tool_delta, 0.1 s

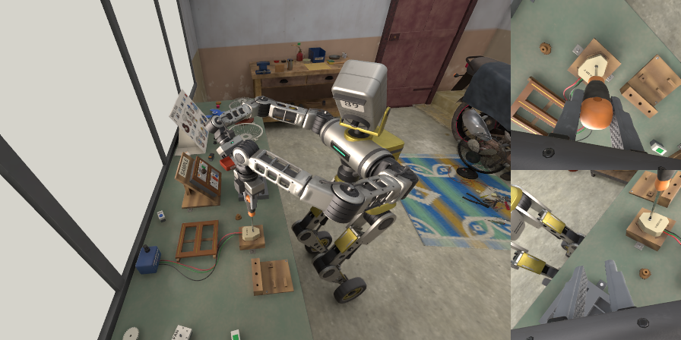R -73 592 756, 54 71 -46, -64 0 -77, 23. L -43 586 544, 0 100 0, 55 0 -84, 30. Base. Camera 808, -3 63 77, 100 5 0

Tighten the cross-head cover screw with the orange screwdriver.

R500500500 L499500502500500518472 B500500500
